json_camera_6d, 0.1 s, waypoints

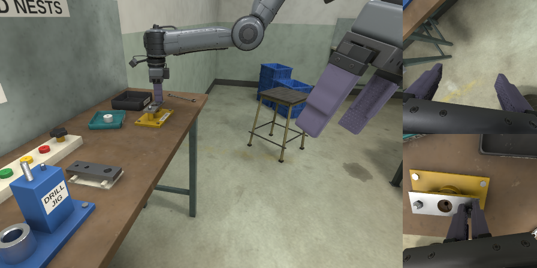R -169 -143 908, -2 89 46, -8 -46 89, 12. L 165 -15 284, -32 80 50, 82 -3 57, 94. Camera 364, 2 -89 -46
{"right": {"position": [-0.169, -0.143, 0.908], "rotation": [-0.997, 0.020, -0.074, -0.075, -0.458, 0.886], "gripper": 0.012}, "left": {"position": [0.165, -0.015, 0.284], "rotation": [-0.476, -0.593, 0.650, 0.821, -0.035, 0.570], "gripper": 0.094}}

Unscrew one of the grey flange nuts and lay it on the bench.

{"right": {"position": [-0.169, -0.143, 0.908], "rotation": [-0.868, 0.216, -0.448, -0.497, -0.406, 0.767], "gripper": 0.000}, "left": {"position": [0.165, -0.015, 0.285], "rotation": [-0.480, -0.592, 0.647, 0.818, -0.037, 0.573], "gripper": 0.094}}
